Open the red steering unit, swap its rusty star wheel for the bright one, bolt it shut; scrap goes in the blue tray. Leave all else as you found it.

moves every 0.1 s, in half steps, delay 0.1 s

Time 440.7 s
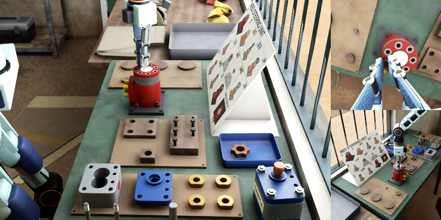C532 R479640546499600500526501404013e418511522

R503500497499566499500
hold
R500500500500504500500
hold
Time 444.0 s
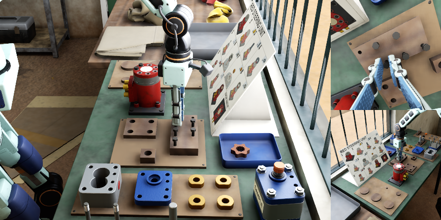C532 R506661495500600500478500402012e443530507

hold
R500498500
R500484500
R500468500
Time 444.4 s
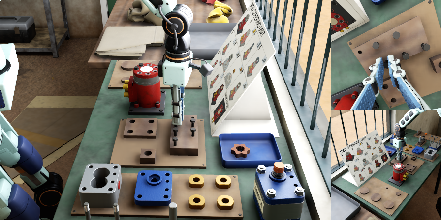C532 R506658495500600500478500402012e442529507

R500456500
R499450501
R497448506500498500500
R495450514500496500500
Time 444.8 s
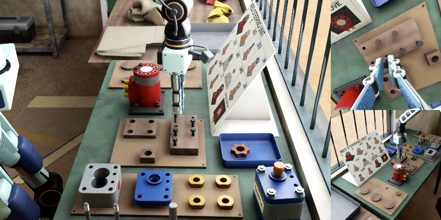C532 R506649496500600500479500402012e438523507

R488450530500490500500
R480448547499484501500
R472442567499480501500
R467438587500474500500
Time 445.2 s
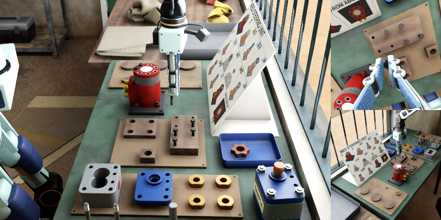C532 R502637506500600500489500401012e429516511

R463438594500470500500
R462440596500470503500
R459452602500470503500
R460468603500468500500
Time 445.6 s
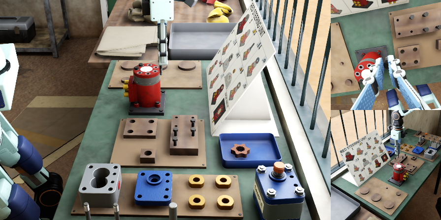C532 R493624530500600500515500401012e418510516

R463484597500470500500
R468496580501474501500
R478500559501482501500
R485500536501490501500
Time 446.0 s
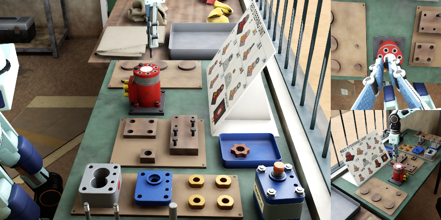C532 R487622545500600500531500405012e414508520

R493500519
R499502504500498500500
hold
hold
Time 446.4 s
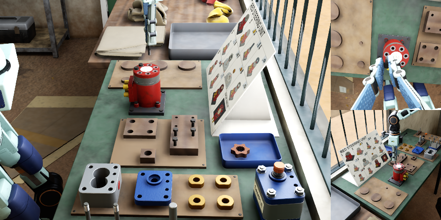C532 R486622547500600500533500406012e414509520

R499514499
R499528499
R500534500
R500530500
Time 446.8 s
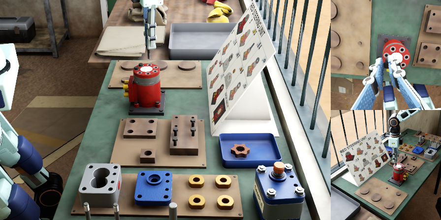C532 R486628547500600500533500406012e416510521

R500526500
R499522501
R499512501
hold
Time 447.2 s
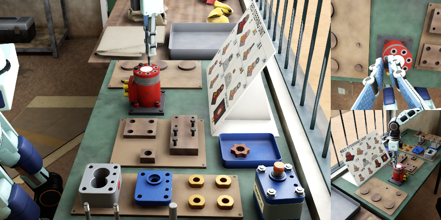C532 R486632547500600500533500406012e418511522

hold
hold
R501510499
R501522499
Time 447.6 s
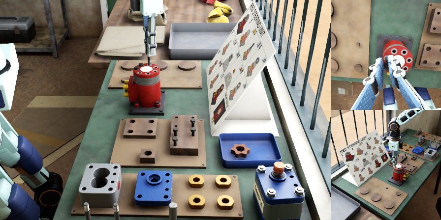C532 R486632547500600500533500406012e418511522

R500528500
R501528501
R500524500
R501518499
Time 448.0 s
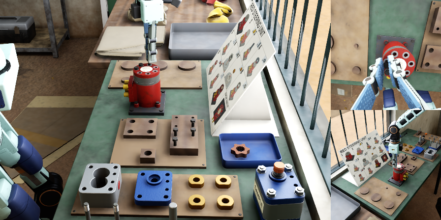C532 R486638547500600500533500406012e421513523

R500512500
hold
hold
R503502497500544500500
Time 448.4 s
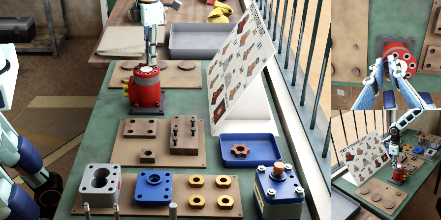C532 R486640547500600500533500406012e421514523

R501502496500590500500
R500502494500606500500
R500502494500608500500
R498502496500608500500
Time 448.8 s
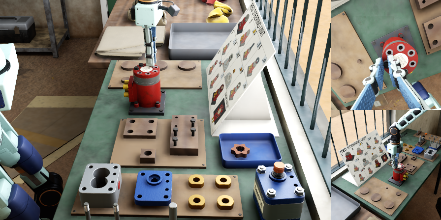C532 R486640546500600501452501412012e419514528

R498502496499598501500
R499502499499562501500
R500502500500512500510
R503502503500454500507
